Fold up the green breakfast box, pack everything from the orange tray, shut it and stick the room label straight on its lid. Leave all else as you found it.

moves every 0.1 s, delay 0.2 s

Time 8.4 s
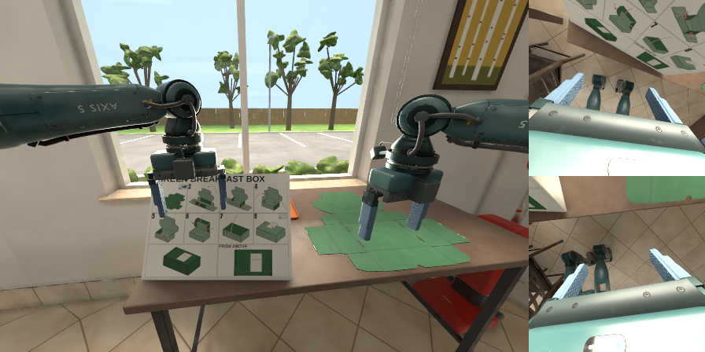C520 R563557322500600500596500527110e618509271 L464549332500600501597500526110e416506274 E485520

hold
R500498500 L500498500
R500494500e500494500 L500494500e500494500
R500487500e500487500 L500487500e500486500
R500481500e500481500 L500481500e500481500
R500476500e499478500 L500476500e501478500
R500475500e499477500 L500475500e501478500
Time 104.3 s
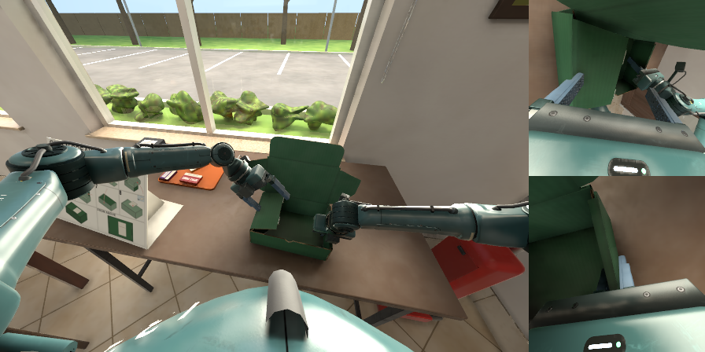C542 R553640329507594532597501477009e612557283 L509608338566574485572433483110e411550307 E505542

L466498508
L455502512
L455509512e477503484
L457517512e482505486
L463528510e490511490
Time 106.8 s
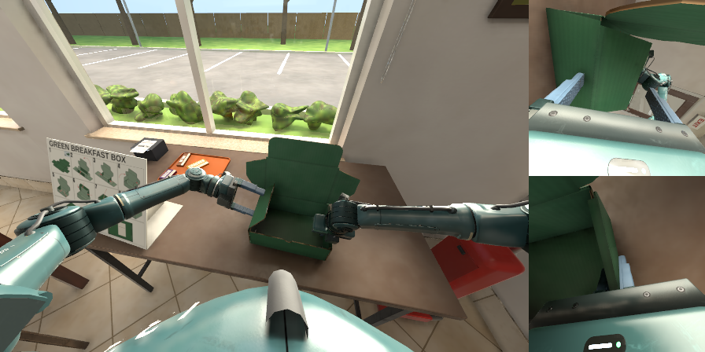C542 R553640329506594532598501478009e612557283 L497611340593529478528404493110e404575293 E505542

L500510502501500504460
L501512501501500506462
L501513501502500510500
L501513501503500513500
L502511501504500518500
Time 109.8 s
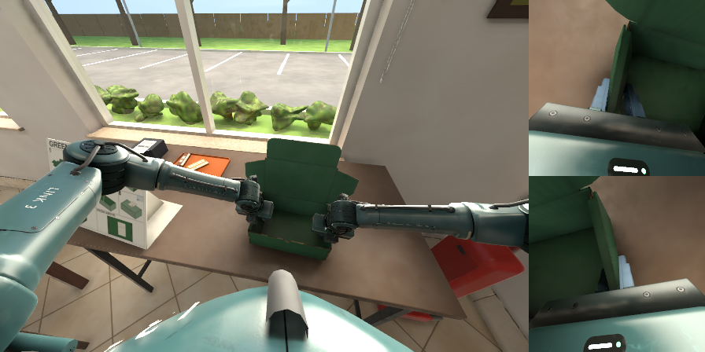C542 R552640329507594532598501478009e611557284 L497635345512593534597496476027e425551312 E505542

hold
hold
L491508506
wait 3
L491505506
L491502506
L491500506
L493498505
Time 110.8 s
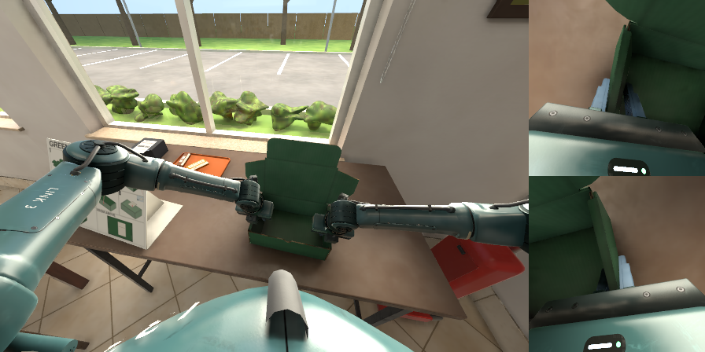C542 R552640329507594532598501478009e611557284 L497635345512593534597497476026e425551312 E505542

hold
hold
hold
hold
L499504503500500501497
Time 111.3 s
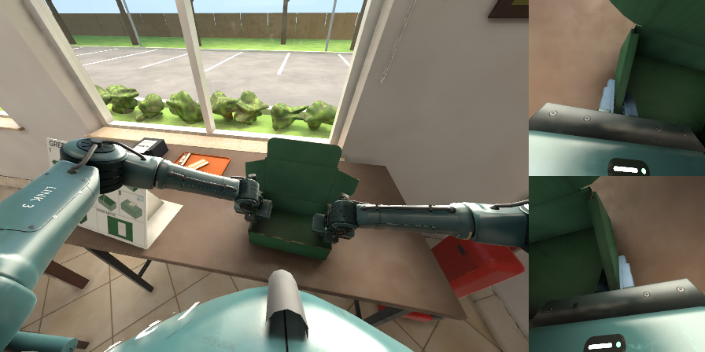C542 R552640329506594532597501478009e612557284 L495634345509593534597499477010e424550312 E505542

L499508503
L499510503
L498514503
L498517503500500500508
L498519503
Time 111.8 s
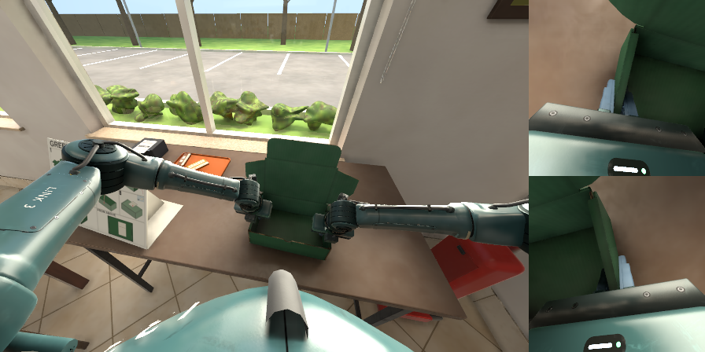C542 R552640330507594532597501478009e611557284 L495635346509593535597500477010e425550312 E505542

L497518502
L497516502
L497519502
L496521502
L496521502500500501508
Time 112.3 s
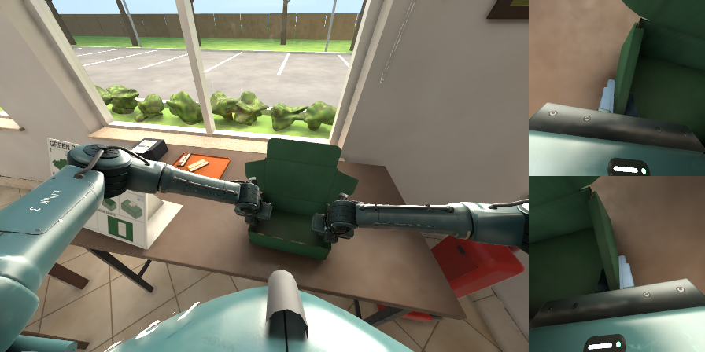C542 R552640330507594532597501478009e611557285 L495638346509593535597499476011e425553312 E505542

hold
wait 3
L496521501
L496522500
L496523500
hold
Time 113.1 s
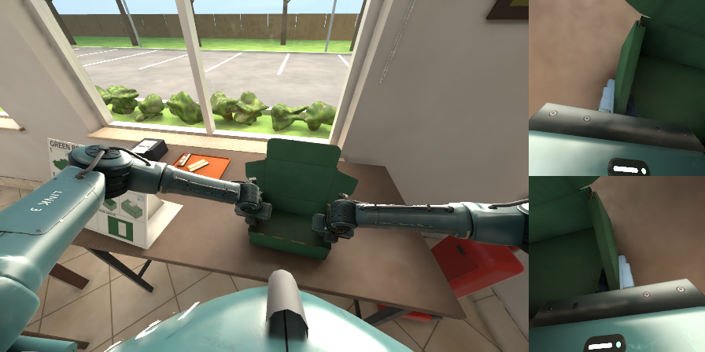C542 R552640330507594532597501478009e611557285 L495639346509594534597499476011e425553312 E505542

hold
L496524500
L496525500
L496526500
hold
hold
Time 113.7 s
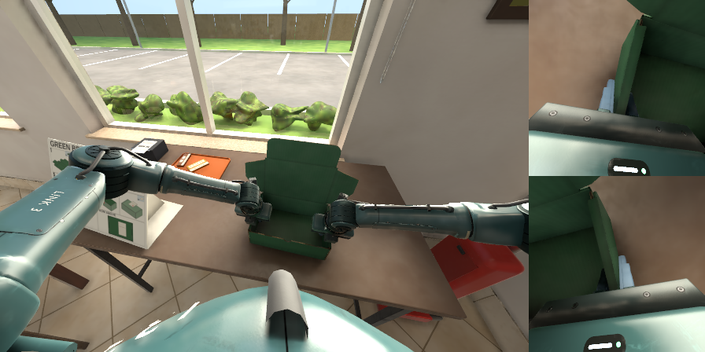C541 R552640330507594532597501478009e611557285 L495639346509594533597499476011e425553312 E505542

L498514501502500501490e503504500
L499505503e502498501
L499500503
L500497503
L500496503
hold
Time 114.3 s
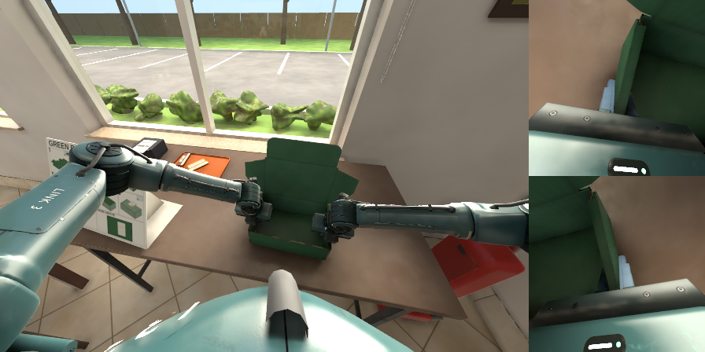C542 R552639329507594532598501478009e611557284 L495639345508594532597500476009e426552312 E505542

hold
hold
L500503504502500498507
L500507504
L499510504502500498500
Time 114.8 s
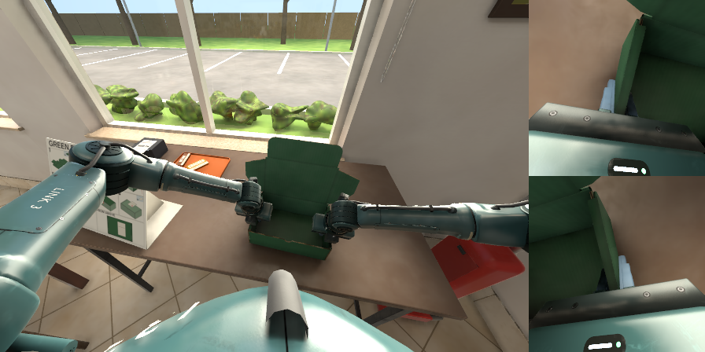C542 R552640329506594532598501478009e612557284 L495638345507594533597501477010e426552312 E505542

L498513503
L498517502
L497520502
hold
hold
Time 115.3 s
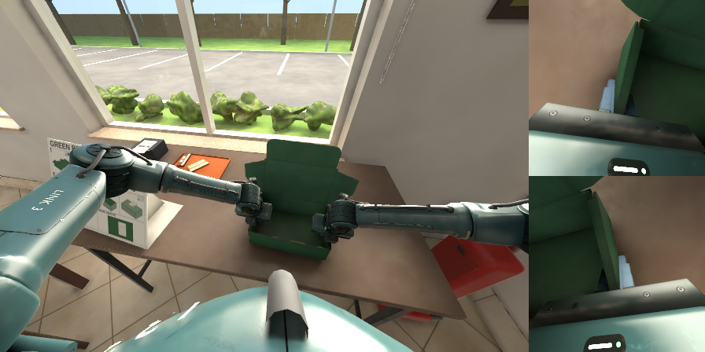C542 R552640330507594532598501478009e611557285 L495639346508594534597500477010e426553312 E505542

hold
R502508500501500500500 L499510502500500500490
R498502501500500500500 L498502502
R487500501500502501500 L490500505500502500500
R476500501501504501500e482503514 L480499509501504499500e483493496
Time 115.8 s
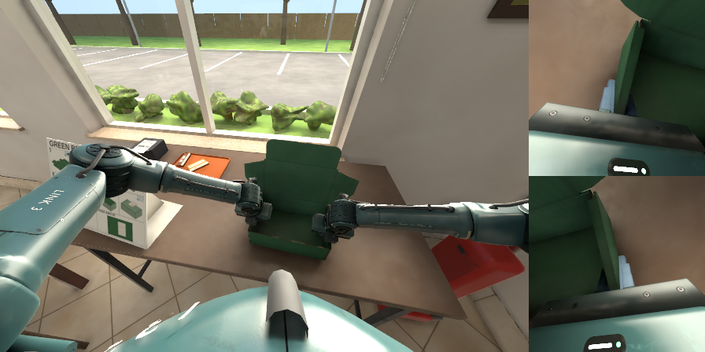C542 R552639329507595532598501478009e611557284 L495638345508594534597500477009e426552312 E505542

R470500501501505500500 L475499510501504499500e480490495
R470500501500504500500 L475500509500504500500
R471501500500504501500 L476500508500504500500
R470501500500505501500 L476500508500505500500
R470501500500505501500 L476500509500505499500
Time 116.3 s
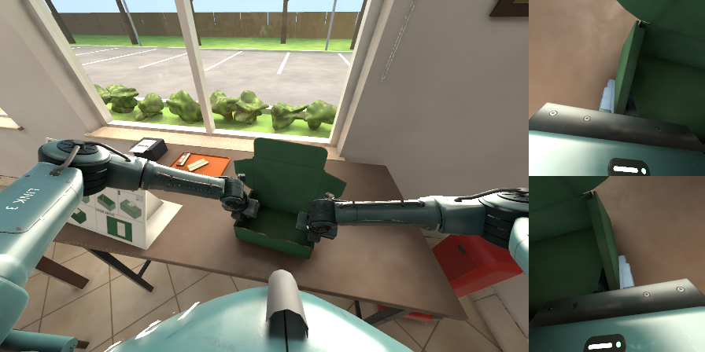C542 R539639329509595531596500471009e602559290 L483638349510594533595500470009e417549309 E505542

R470501501501505501500 L477501509500504499500
R470501501501504500500e472505512 L477500509500504499500
R471501501500504500500 L478500508500504500500
R482501501 L487500505
R493501500501501501500 L497500501500501499500
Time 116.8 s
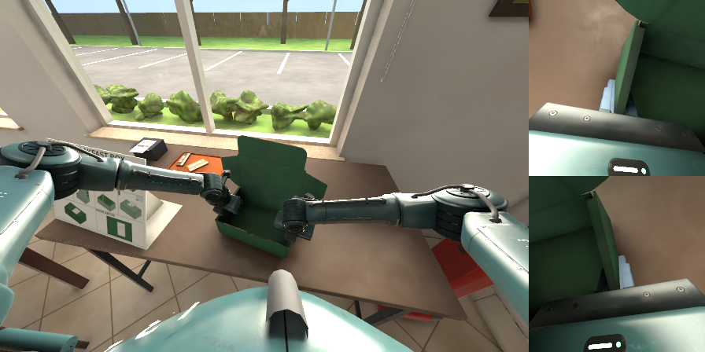C542 R524639329512595530593500462009e589563296 L470638354513594532593500462009e407547305 E505542

hold
hold
R499490499499500501531 L501489497497500501531
R498476496497500501500 L500475494494500502500e499482501
R497457491492500503500 L497456491490500504500e496471500
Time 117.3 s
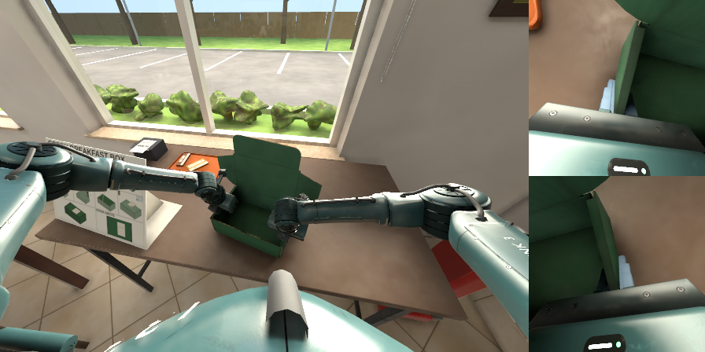C542 R521638328512595529592501461013e585563297 L467637354513594531592500460013e405546303 E505542

R499448486487500505500e506486501 L494447487487499505500e496468498
R516454485488500505500e529477493 L494450484487493504500
R538468484491500505500e542476484 L495460481489485503500
R554482486494501503500 L495469480492478502500
R562491488495500502500 L494474480494474501500
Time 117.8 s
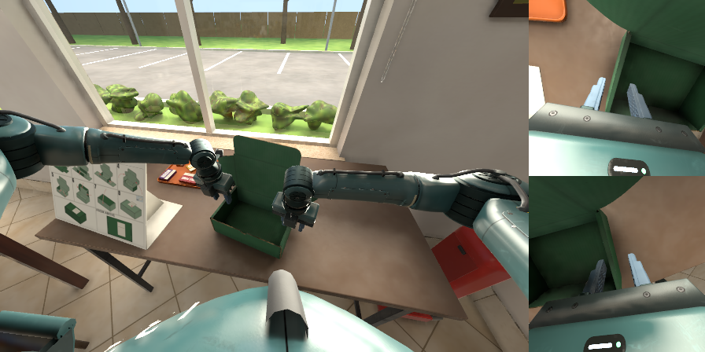C542 R525617323506599515592501461040e592555297 L465615348506599514594499467040e403534302 E505542

R565496491495500502500 L494477480495473500500
R564496494494500502500 L495478480496473500500
R565497498494500502500e536489458 L495477480496472500500e492486491
R565498502495500502500e529489461 L494477480495473500500e492486491
R566498503497500501500 L494477480495473500500e491488490
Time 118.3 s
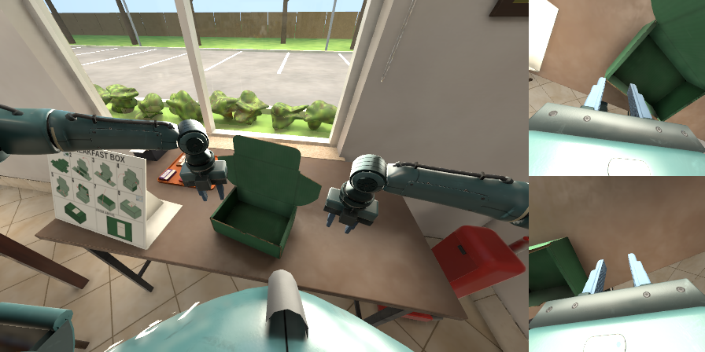C542 R557612318501600505592501461040e618549278 L462601338501600506599498514040e399527299 E505542

R560498502498500500500 L495480482496475500500e492491491
R538499501 L497487489497484500500
R514500501499500500500 L499495496
R501501501 L499501500499499500500
hold
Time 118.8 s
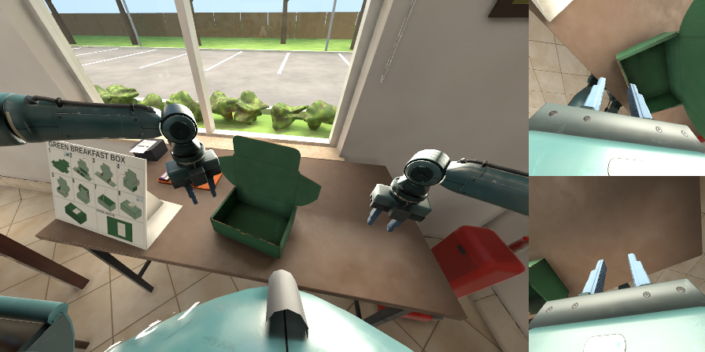C542 R584612320499600500592501461040e629545261 L460592329500600500586500551040e395521294 E505542

hold
hold
L500500499
R500499499 L500499498
hold
hold
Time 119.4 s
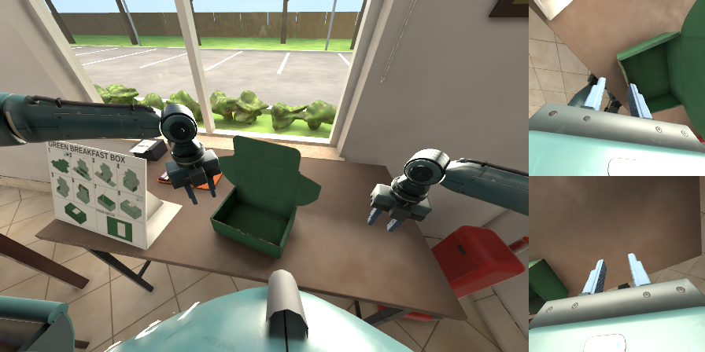C542 R584612320499600500592500461040e630545261 L460592329500600500586500551040e395521294 E505542

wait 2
B500502498
B499505495
B499509491
R499500500 B498513487
B498517483
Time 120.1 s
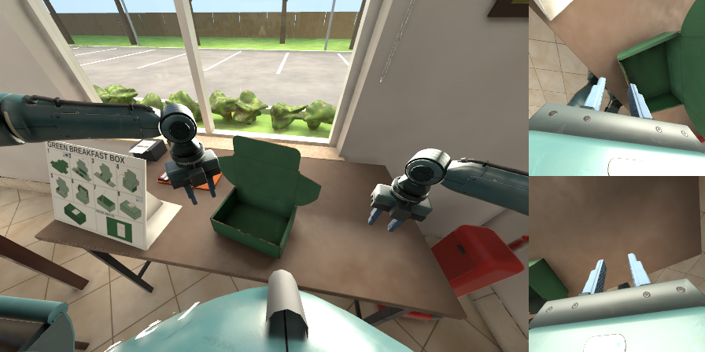C542 R584612319499600500592501461040e629545260 L459592329500600500586500551040e394521294 E505542

B497520479
B497523476
B497527472
B496530470
B496532467
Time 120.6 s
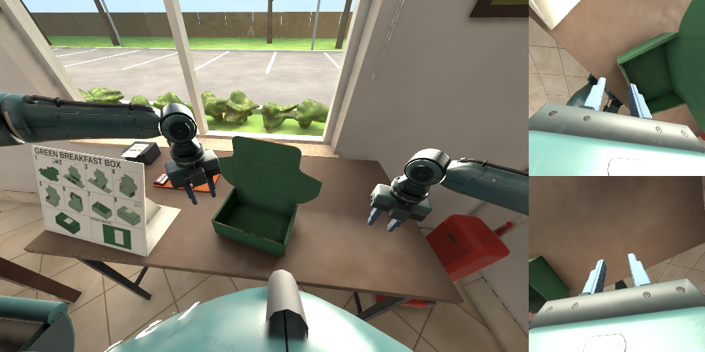C542 R584612319499600500592501461040e628545259 L459592329500600500586500551040e394521295 E505542

B496534465
B496536463
B496537462
B496538460
B495539460
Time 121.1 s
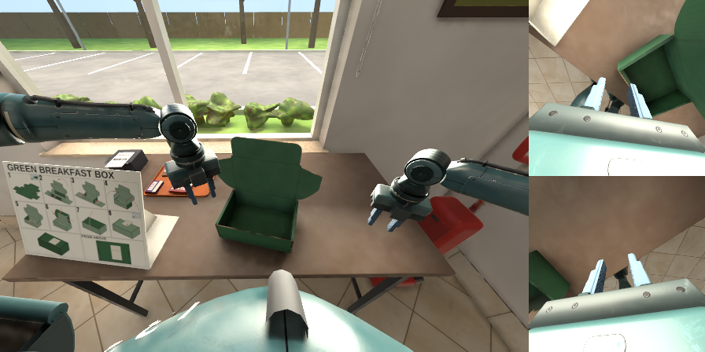C542 R584612319499600500592501461040e629545261 L459592329500600500586500551040e395521294 E505542

B495540460
B495540460
B496539460
B496538460
B496537462
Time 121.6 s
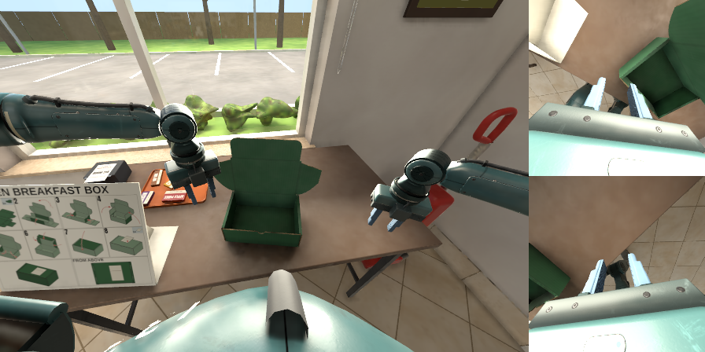C542 R584612319499600500592501461040e630545261 L460592329500600500586500551040e395521294 E505542

B496535464
B496533466
B496530469
B496528472
L500500500 B497525474
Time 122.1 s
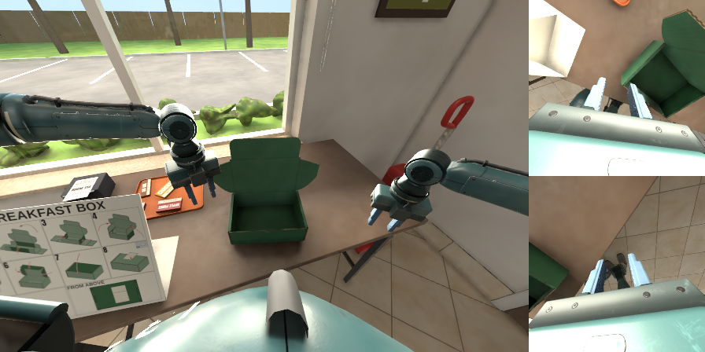C542 R584612319499600500592501461040e629545259 L460592329500600500586500551040e394521295 E505542

B498522477
B498518481
B498514485
B498511489
B499507493
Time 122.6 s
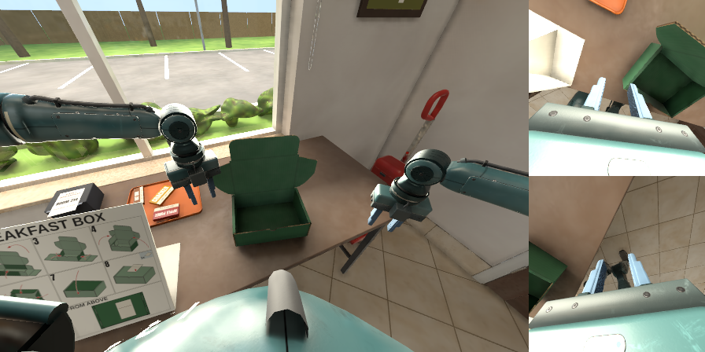C542 R584612319499600500592500461040e630545260 L460592329500600500586500551040e395521294 E505542

hold
hold
hold
hold
hold
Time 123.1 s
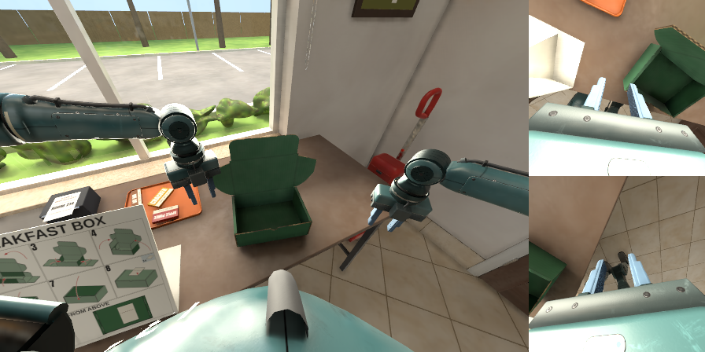C542 R584612319499600500592500461040e630545261 L459592329500600500586500551040e395521294 E505542

L478509513501507500538
L457519526503514500500
L446524532503516500500
L446523532504516501500e484514486
L448523532504517501500e488512489
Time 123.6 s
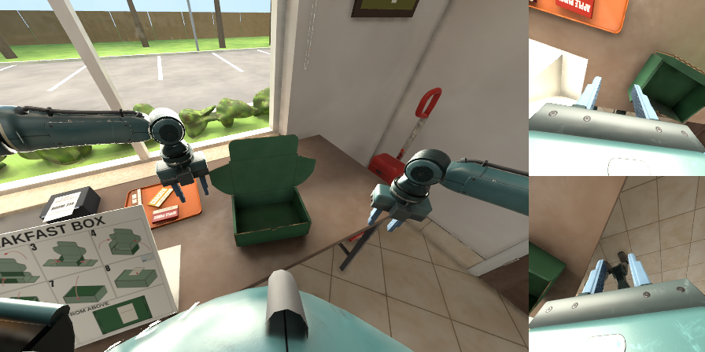C542 R584612319499600500592500461040e630545261 L448597336500600502592499540059e391525291 E505542

L448523532504517501500e491510491
L447523532504516501500
L446523532504517501500
L448522532503517501500
L448522532504517501500
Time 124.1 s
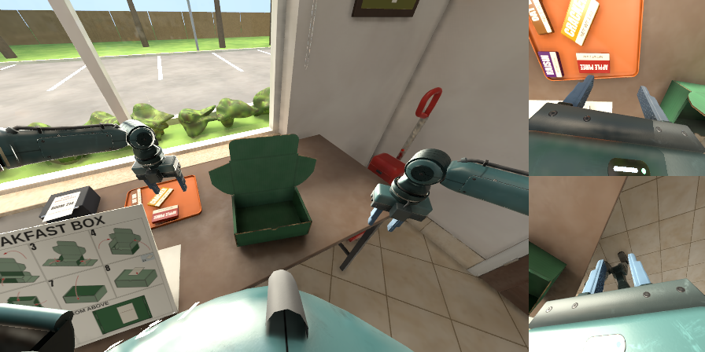C542 R584611319499600500592500461040e630545261 L420609353500600508599499510078e384531285 E505542

L448522533504516501500
L450521531504515501500e513516515
L469513520503510500500
L490504508
hold
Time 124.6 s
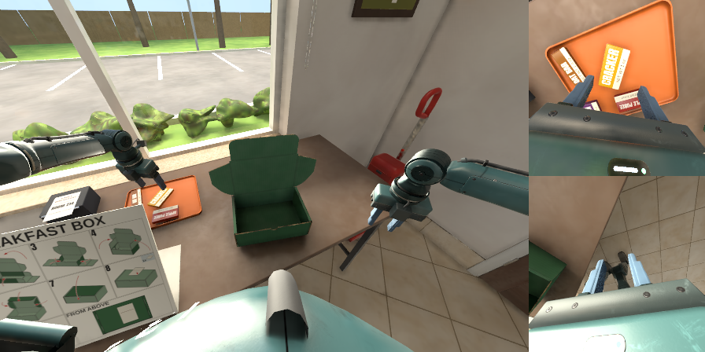C542 R584612319499600500592500461040e630545260 L392621368503599513598500480078e388541290 E505542

hold
hold
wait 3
L500500501
hold
hold
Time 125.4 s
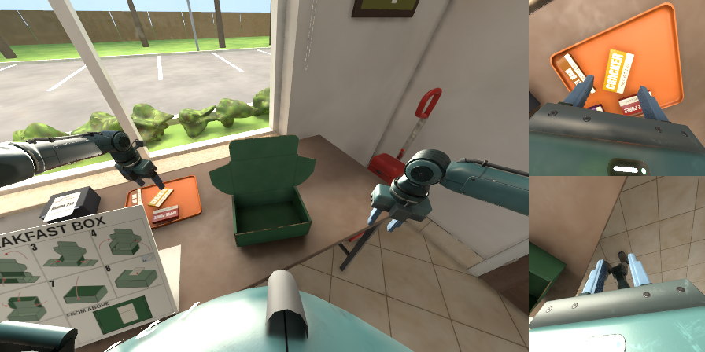C542 R584612319499600500592500461040e630545261 L392621369503599514598500480078e388541290 E505542

hold
L502516502500501500503
L504532504500502500500
L504537504499502501500
L502529503
L501524501501501500500
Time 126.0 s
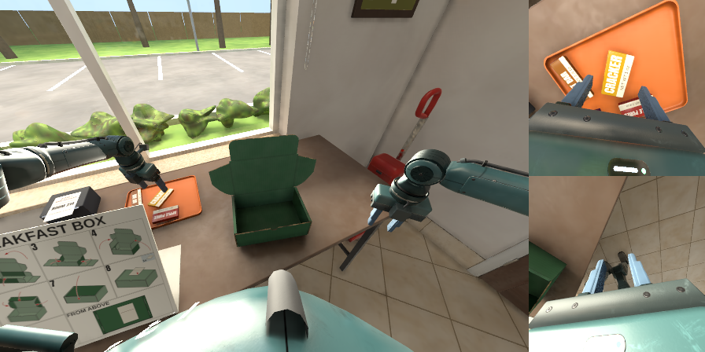C542 R584612319499600500592500461040e630545261 L393629370503599513598500478081e392547294 E505542

L499520500
L499512500500500500500
L500504500
hold
hold
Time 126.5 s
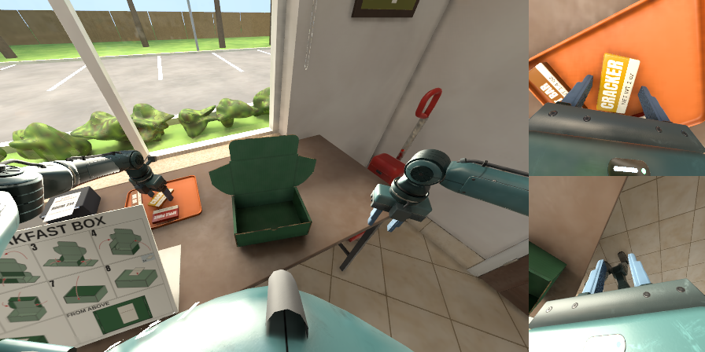C542 R584612319499600500592500461040e630545261 L394639371503599513597500477081e395553295 E505542

hold
hold
hold
L499500500
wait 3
L500500500500500500463
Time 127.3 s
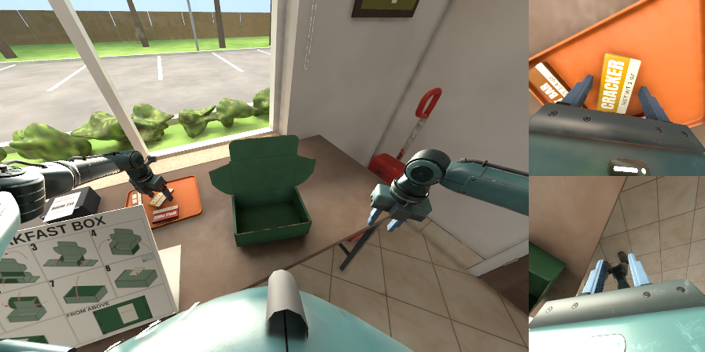C542 R584612319499600500592500461040e630545261 L393639371503599513597500478081e395553295 E505542

hold
hold
hold
hold
hold
hold
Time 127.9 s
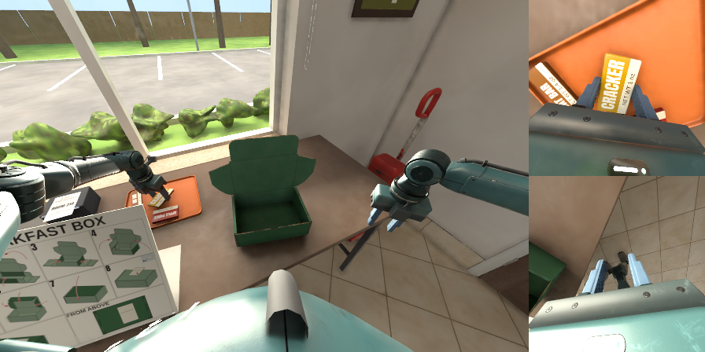C542 R584612319499600500592500461040e630545261 L393639371503599513597500478055e395553295 E505542

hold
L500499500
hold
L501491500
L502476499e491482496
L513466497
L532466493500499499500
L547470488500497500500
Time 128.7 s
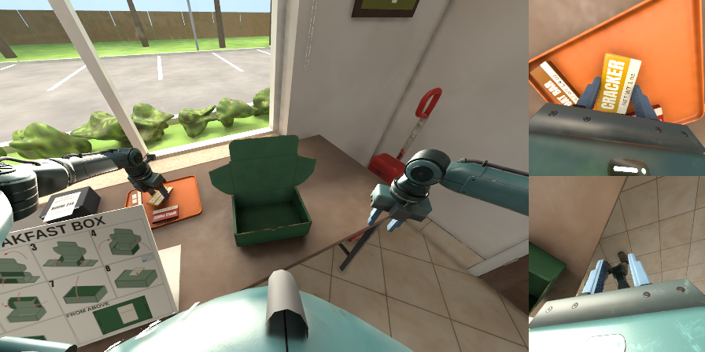C542 R584612319499600500592500461040e630545261 L394635371503599514597500477054e394549294 E505542

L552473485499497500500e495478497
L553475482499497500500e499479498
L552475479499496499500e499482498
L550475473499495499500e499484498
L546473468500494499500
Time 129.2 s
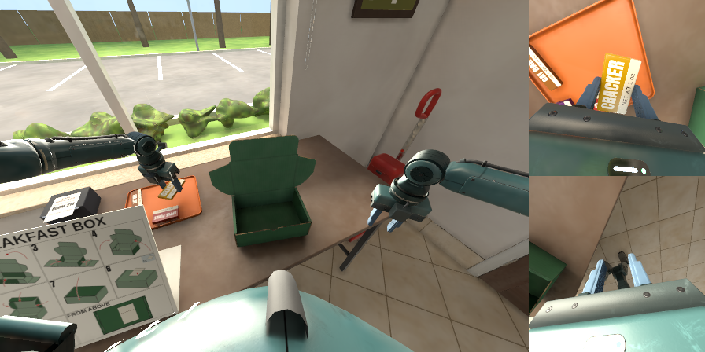C542 R584612319499600500592500461040e630545261 L416619365502599514598501482054e389537291 E505542

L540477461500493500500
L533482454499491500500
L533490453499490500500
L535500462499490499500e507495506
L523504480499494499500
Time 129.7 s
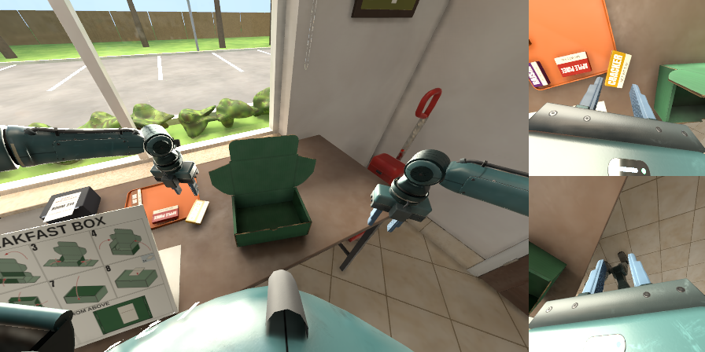C542 R584612319499600500592500461040e630545261 L439607346500599514600501494044e387530288 E505542

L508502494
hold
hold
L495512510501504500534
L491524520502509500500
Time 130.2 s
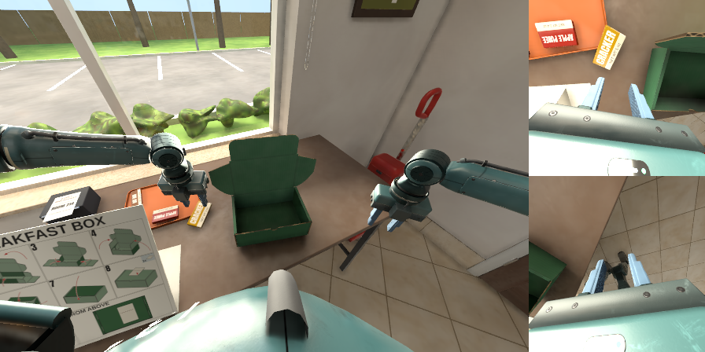C542 R584612319499600500592500461040e630545261 L448607336500599514600500503044e389528289 E505542

L488530525501511500500
L489529525501511500500
L489529523502511500500
L490529521502510500500
L493526515501507500500e507511507
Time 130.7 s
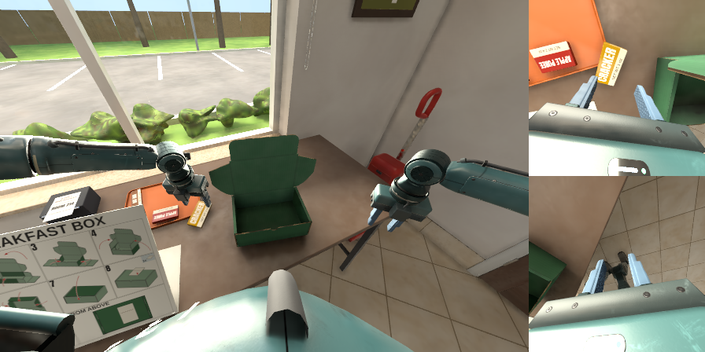C542 R584612319499600500592500461040e630545261 L444618345502599515599500489071e390534292 E505542

L496522508e506507506
L498520503
L499519501501500500500
L500519500
L500518500
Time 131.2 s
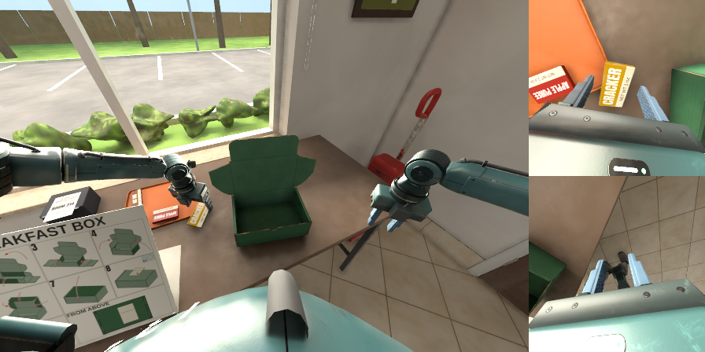C542 R584612319499600500592500461040e630545261 L441631352503599516598500478078e394540296 E505542

L500511500
L500504500
hold
hold
L500501500500500500466
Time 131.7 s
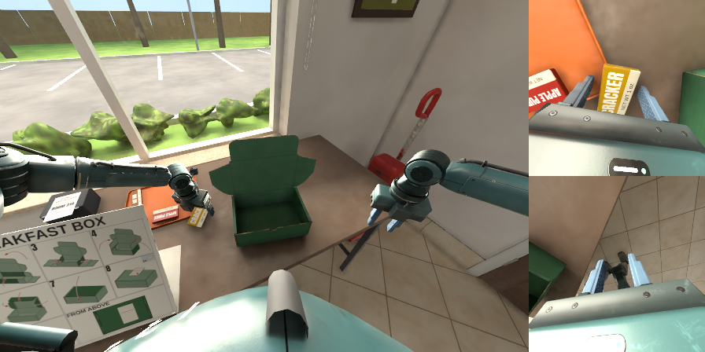C542 R584612319499600500592500461040e630545261 L441638352504598517598500478078e395543297 E505542

L501503500
hold
L500501501
hold
L500497500
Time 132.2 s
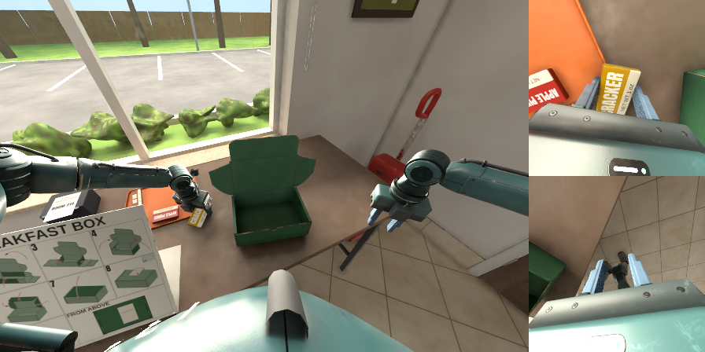C542 R584612319499600500592500461040e630545261 L441639352504599517598500478056e395544297 E505542

L501484499
L502469497e492483495
L509465483499498500500e491479492
L518469468498497500500
L526474458498496500500
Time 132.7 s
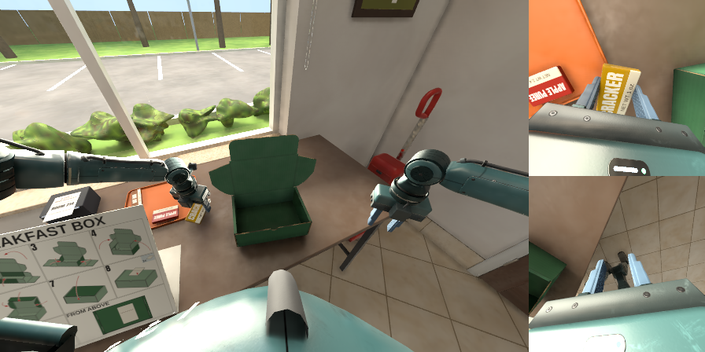C542 R584612319499600500592500461040e630545261 L442630351504598517598500479055e394540296 E505542

L531477455498496500500
L535479455498495500500
L539479459497494500500
L545481468497493500500e526489521
L551483479496492500500e538489528
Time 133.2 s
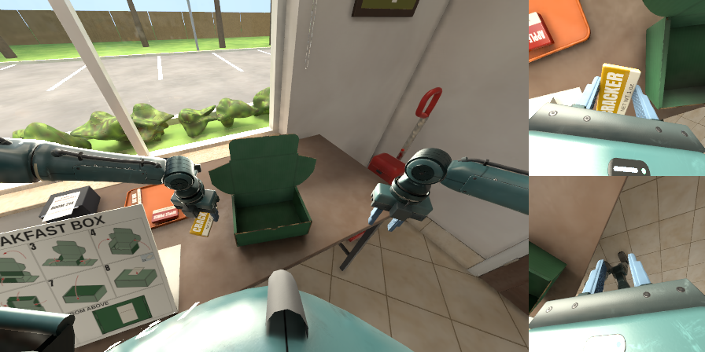C542 R584611319499600500592500461040e630545261 L457617329502599515599500487055e392533293 E505542

L555488495496491500500e546492530
L556493510496490500500
L554498524497491500500
L550502531498492499500
L548506535498492499500
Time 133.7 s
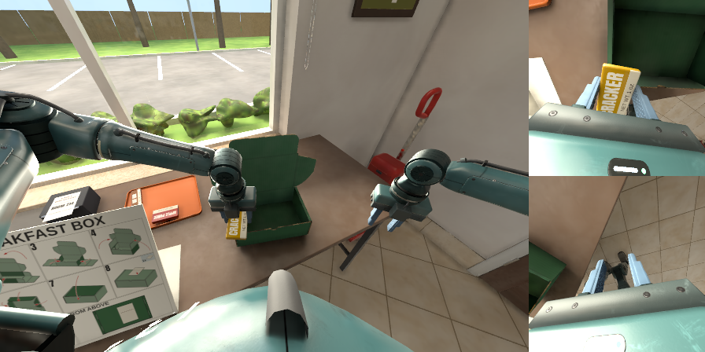C542 R584612319499600500592500461040e630545261 L488610327500600508600500504055e418530310 E505542

L547507538498493500500
L547508538498494500500e555515507
L544508534499494499500e554514503
L528505521500496499500
L510502509
